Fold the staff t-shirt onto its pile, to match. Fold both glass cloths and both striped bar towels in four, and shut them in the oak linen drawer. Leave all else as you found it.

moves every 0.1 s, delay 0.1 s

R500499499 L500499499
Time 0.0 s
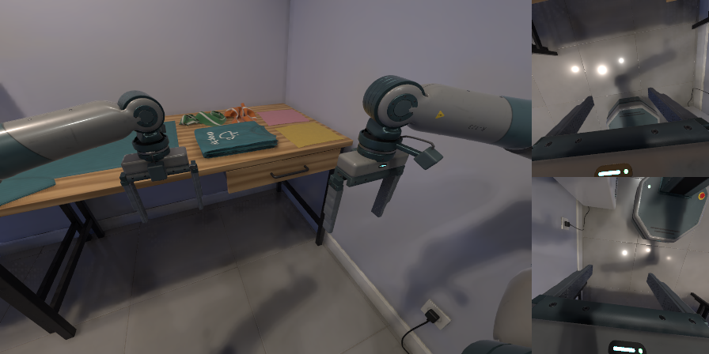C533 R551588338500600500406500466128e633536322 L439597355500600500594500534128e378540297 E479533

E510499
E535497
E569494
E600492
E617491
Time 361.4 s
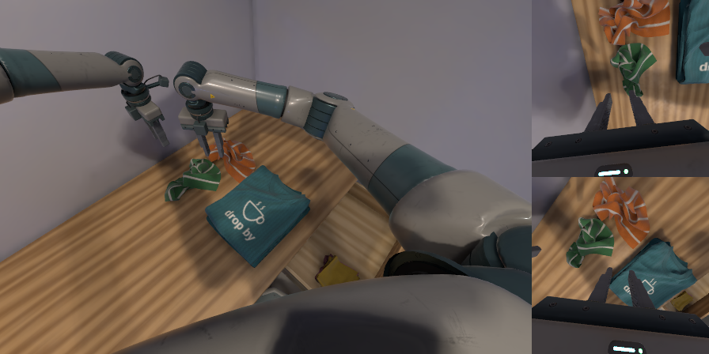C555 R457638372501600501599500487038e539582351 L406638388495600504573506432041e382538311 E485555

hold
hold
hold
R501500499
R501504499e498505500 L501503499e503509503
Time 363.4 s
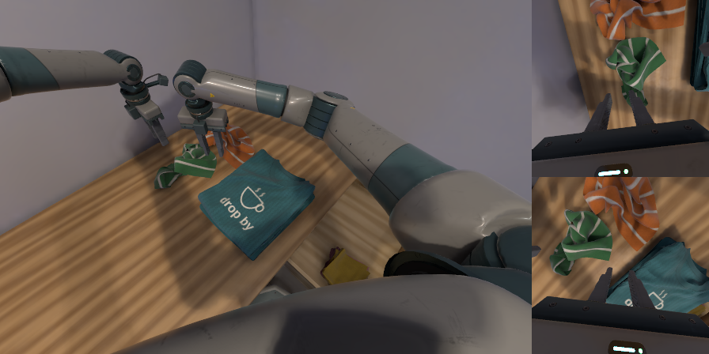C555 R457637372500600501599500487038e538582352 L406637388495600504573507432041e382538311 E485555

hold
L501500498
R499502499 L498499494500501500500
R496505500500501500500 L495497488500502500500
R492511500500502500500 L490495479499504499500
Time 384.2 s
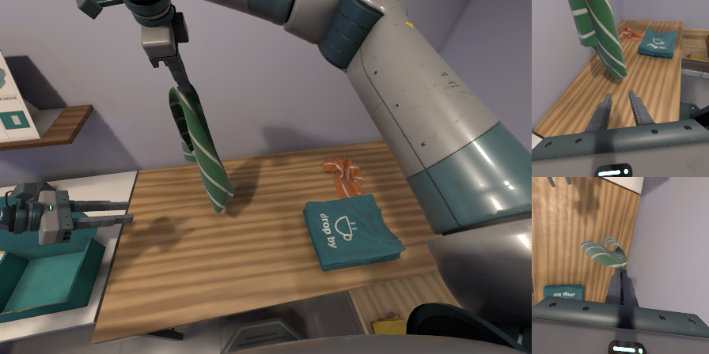C545 R465565381499592538492462592002e547525340 L412632338566565538551499414041e333555242 E497545

E555455
hold
hold
hold
hold
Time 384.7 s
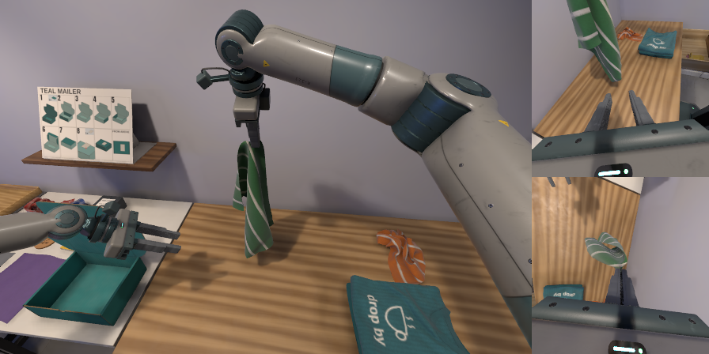C536 R494568383506592538509462592002e567528327 L434635351572565525534499406041e338558271 E508536

hold
hold
hold
hold
hold
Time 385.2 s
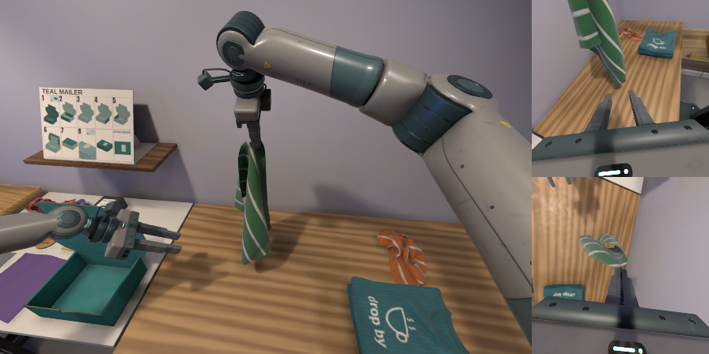C536 R494568383506592538509462592002e567528327 L434635351572565525534499406041e338558272 E508536

hold
hold
hold
hold
hold
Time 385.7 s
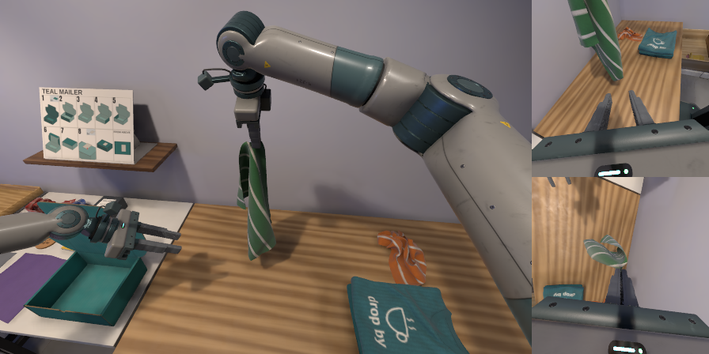C536 R494568383506592538509462592002e567528327 L434635351572565525534499406041e338558272 E508536

hold
hold
hold
hold
hold
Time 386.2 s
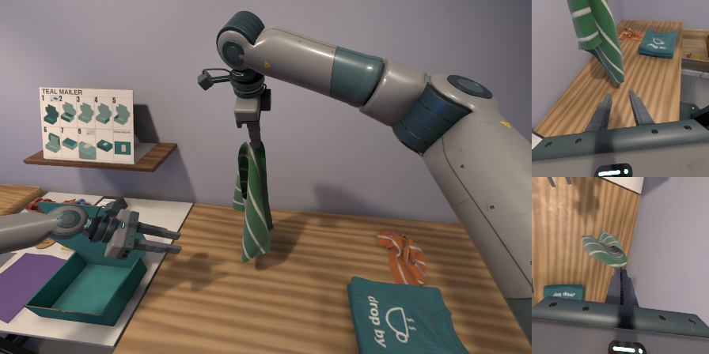C536 R494568383506592538509462592002e567528327 L434635351572565525534499406041e338558272 E508536

hold
hold
hold
hold
hold
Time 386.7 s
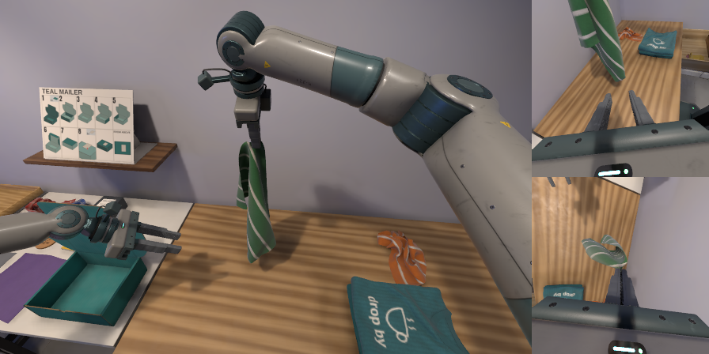C536 R494568383506592538509462592002e567528327 L434635351572565525534499406041e338558272 E508536

hold
hold
hold
hold
hold
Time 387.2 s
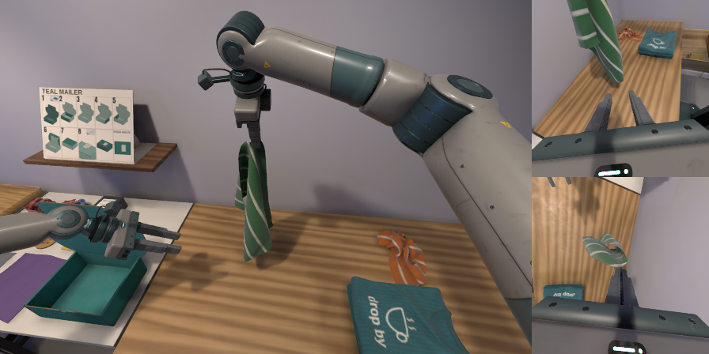C536 R494568383506592538509462592002e567528327 L434635351572565525534499406041e338558272 E508536

hold
hold
hold
hold
hold
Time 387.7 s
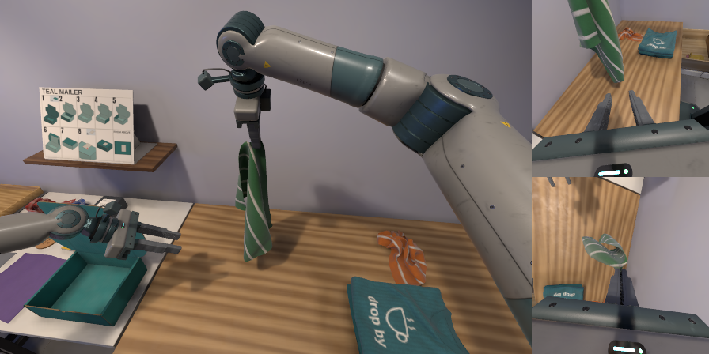C536 R494568383506592538509462592002e567528327 L434635351572565525534499406041e338558272 E508536

hold
hold
hold
hold
hold
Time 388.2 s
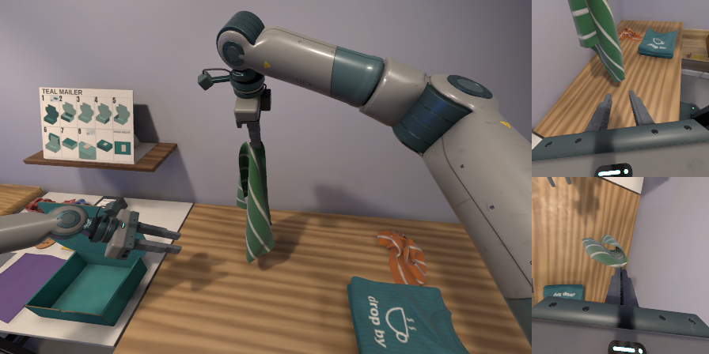C536 R494568383506592538509462592002e567528327 L434635351572565525534499406041e338558272 E508536

hold
hold
hold
hold
hold
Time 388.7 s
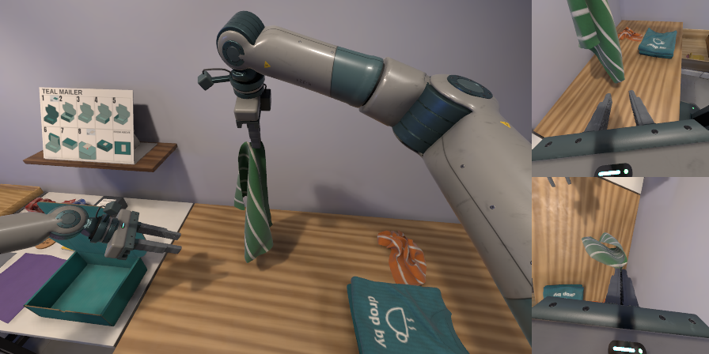C536 R494568383506592538509462592002e567528327 L434635351572565525534499406041e338558272 E508536

hold
hold
hold
hold
hold
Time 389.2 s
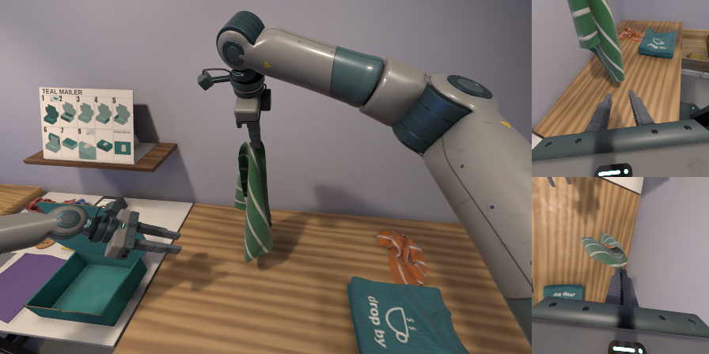C536 R494568383506592538509462592002e567528327 L434635351572565525534499406041e338558272 E508536

hold
hold
hold
hold
hold
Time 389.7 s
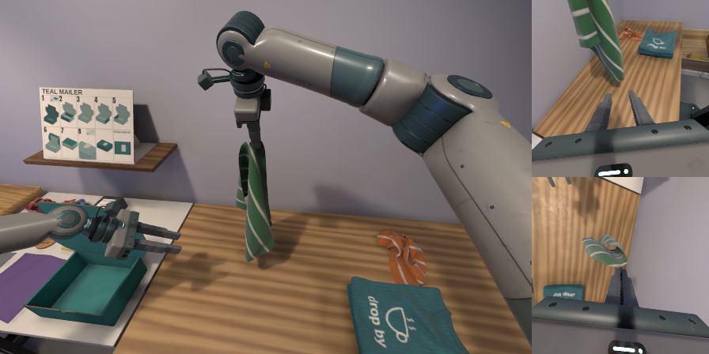C536 R494568383506592538509462592002e567528327 L434635351572565525534499406041e338558272 E508536

hold
hold
hold
hold
hold
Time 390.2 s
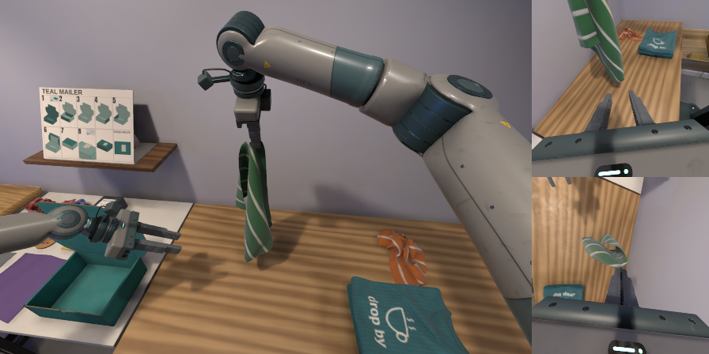C536 R494568383506592538509462592002e567528327 L434635351572565525534499406041e338558272 E508536

hold
hold
hold
hold
hold
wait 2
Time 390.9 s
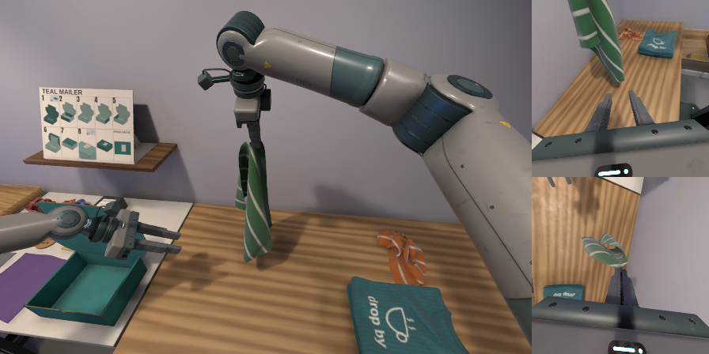C536 R494568383506592538509462592002e567528327 L434635351572565525534499406041e338558272 E508536

hold
hold
hold
hold
hold
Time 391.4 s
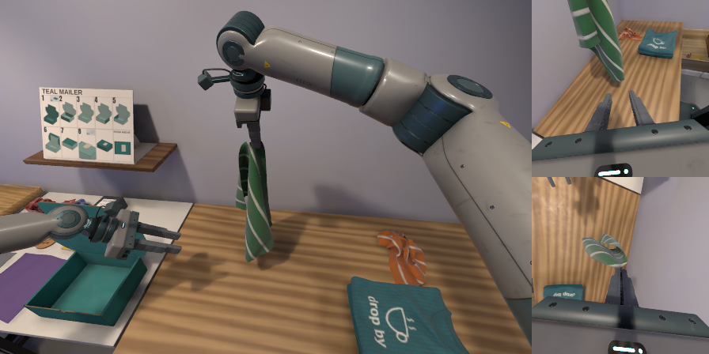C536 R494568383506592538509462592002e567528327 L434635351572565525534499406041e338558272 E508536

hold
R502499497500502501500 L502499498
R503499497500504502500 L504500498
R505499496500507503500e503495498 L506501497501499499500
R507498495501510504500e504489497 L507501497501499498500
R509498494501513505500e506490497 L508502496501499498500
R509498493501514506500 L508502496501499498500
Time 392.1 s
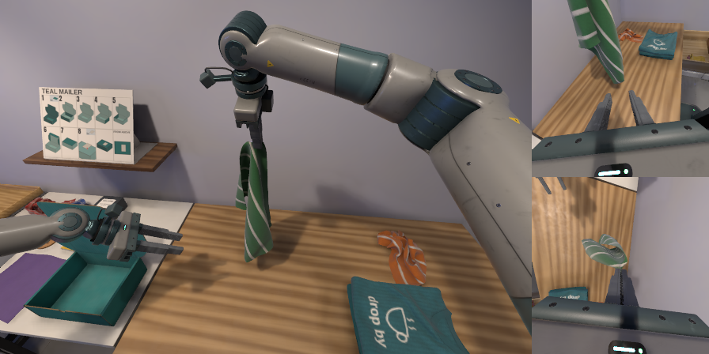C536 R496568382506592538522462590002e570525326 L436636350573563526534500406041e338559272 E508536

R509499494500515506500 L509503496501499498500
R509499495500515506500 L510503496501499498500
R509499495500515506500 L510503496501499498500
R509499494501515506500 L510503496501498498500
R510499494501515506500 L510503496501498498500
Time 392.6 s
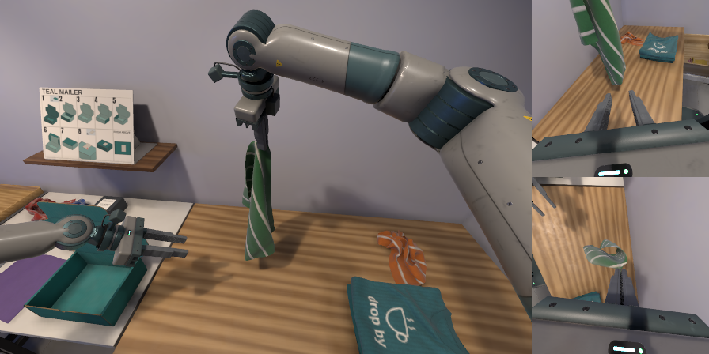C536 R500568380506593537545465582002e573525326 L440638349574560529536500407041e338559273 E508536

R510498494501515506500 L510503495501499498500
R510498494501515506500 L510503496501499498500
R510499494500515506500 L510503496501499498500
R510499495500515506500e508496497 L511503496501499498500
R509499495500515506500e508489495 L511503496501499498500
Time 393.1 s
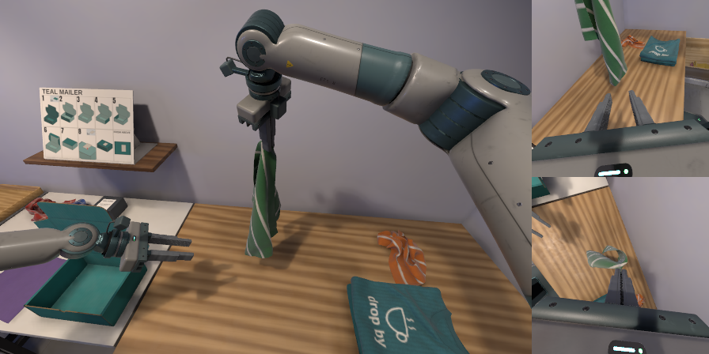C536 R503568378506593536566469569002e577526325 L444640348576558531538500407041e339560276 E508536

R509498495501515506500e509489495 L511503495501498498500
R510499494501515506500 L510504495501498498500
R511499494501515506500 L511504495502499498500
R510499495501515506500 L511504496501499498500
R510499496500515506500 L512503496501499498500
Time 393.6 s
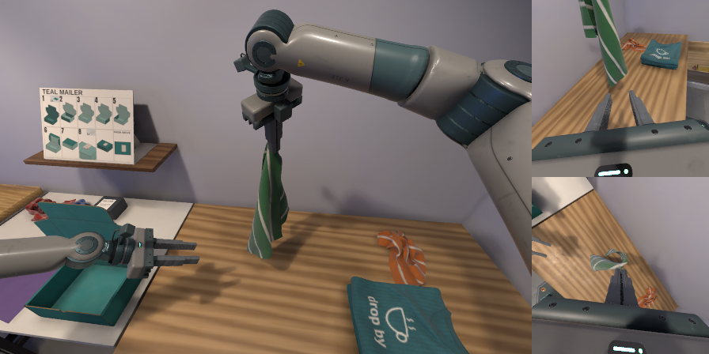C536 R507568377506593536582475551002e582523324 L448643347577554533540500408041e340562278 E508536

R510499496500515506500 L512503496501499498500
R511499495501515506500 L512504495501499498500
R511499494501515506500 L512504495501499498500
R512499495501515506500 L512504495501499498500
R512499495500516506500 L513504495501499498500
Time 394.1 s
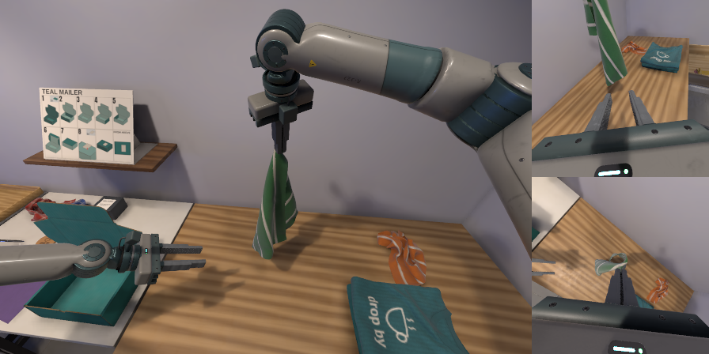C536 R511568375506593536594483530002e586524323 L453645345578552535541499409041e341565280 E508536

R511499496500515506500 L513505496502499498500
R511499496500515506500 L513505496502499498500
R511499496501515505500 L513505496501499498500
R512499495501515505500 L514504495501499497500
R512499495501515505500 L514504495
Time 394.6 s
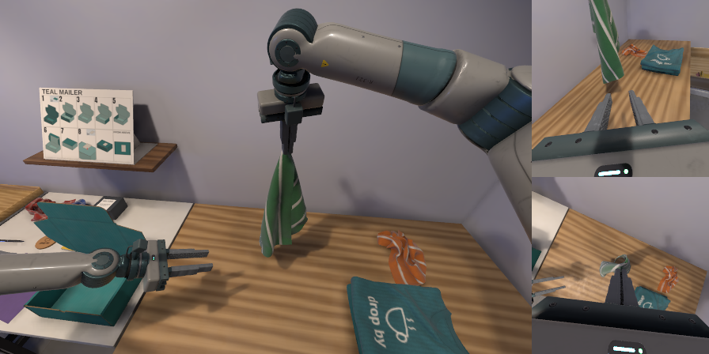C536 R516568374506593535599491507002e590524322 L458648344579548537542500409041e342570282 E508536

R512499495501515506500 L513505495501499498500
R511498495500516506500 L513504496502499498500
R511499496500515506500 L513505496502499498500
R511499496500515506500 L513505495501499498500
R511499496501515506500 L513504496501499498500
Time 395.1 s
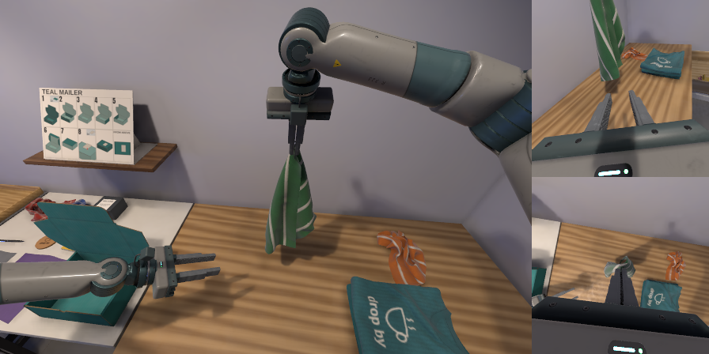C536 R520568373506594535599500484002e594525321 L463651343580545539544500410041e344576283 E508536

R511499495501515506500 L513504495501499498500
R511499495501515506500 L512504496501499498500e504516501
R510499495500515505500 L512504495501499498500
R510498496500516505500e507494495 L511504496501499498500
R510498496500516505500e507487493 L511503496501499498500
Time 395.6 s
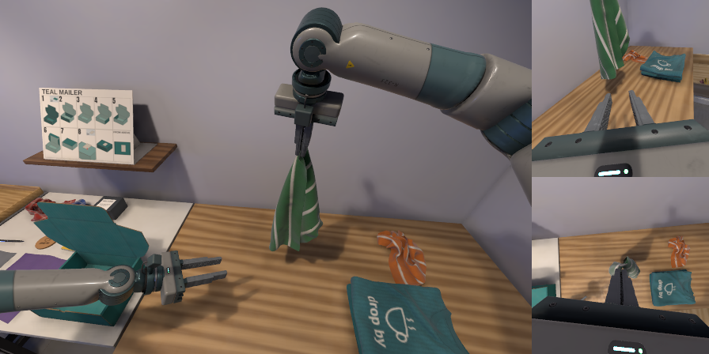C536 R524568371506594534592509461002e598525319 L468653341581542541545500411041e346582284 E508536

R510498496501515506500e509488492 L511503496501499498497
R509499495501515506500 L511502496
R510499495500515506500 L511503495501499499500
R510499496500515505500 L511503496501499499500
R509499496500515505500 L511503496502499498500
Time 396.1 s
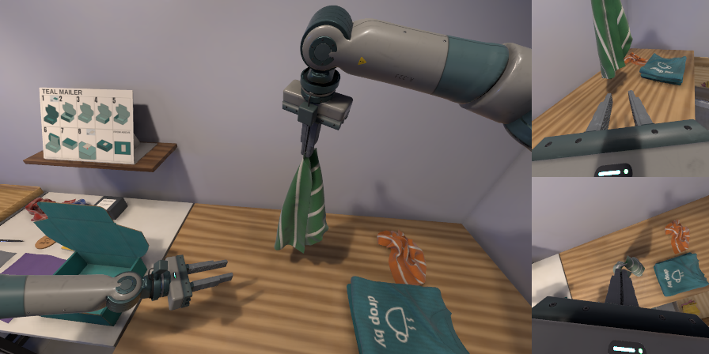C536 R528568370505594533579516441002e602522316 L472655340582539542546500411038e348587286 E508536

R508500496500515505500 L510503496
R508499495500516506500 L510503495501499498500
R509499495500516506500 L510502495501499498500
R510499495500515505500 L510502495
R510499496500515505500 L510502496501499499500
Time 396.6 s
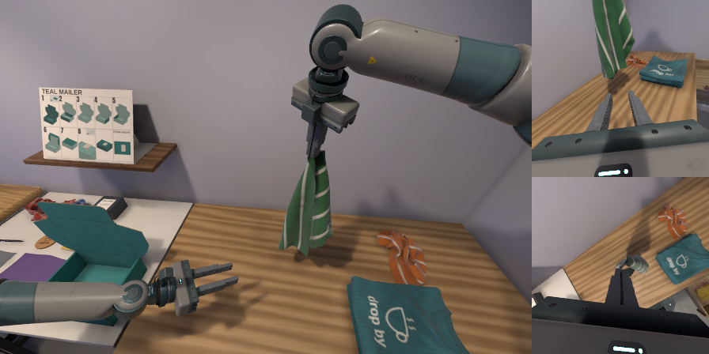C536 R532568369505595532561522424002e605523315 L476656338582536544547500412038e350592286 E508536

R509499496500515505500 L510502496501499498500
R508499496501515505500 L510502496501499498500
R508499496501515505500 L509502496501499498497
R508499496501515505500 L509501496501499499500
R507499496500514505500 L509501496501499499500
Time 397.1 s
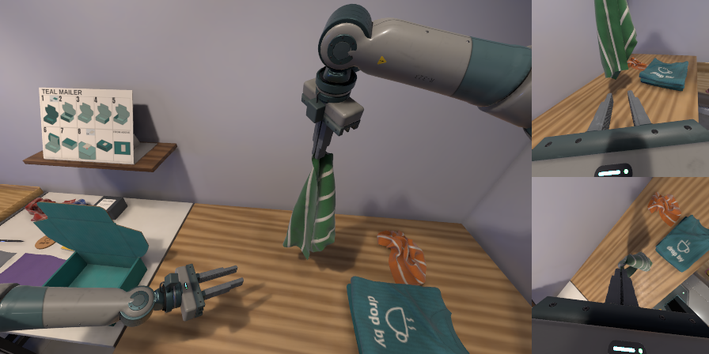C536 R535568368505595532541527413002e608523314 L480657337582533546549500413035e352596287 E508536

R506499496500511504500 L507500497501499499500
R504499497500507503500 L505500498
R503499498500504502500
hold
hold
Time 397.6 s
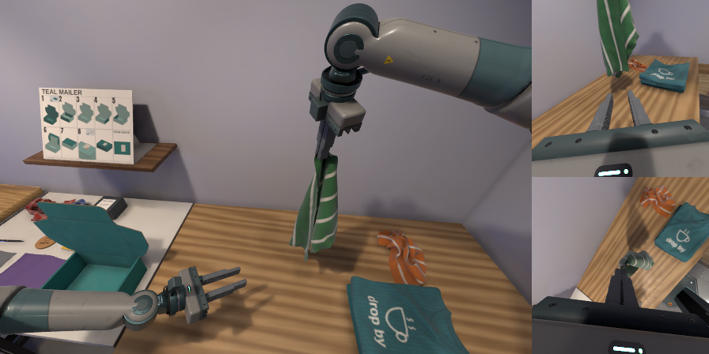C536 R536568367505595531529528409002e609523313 L482658337582532547549500413035e353598288 E508536

hold
hold
hold
R502499498
hold
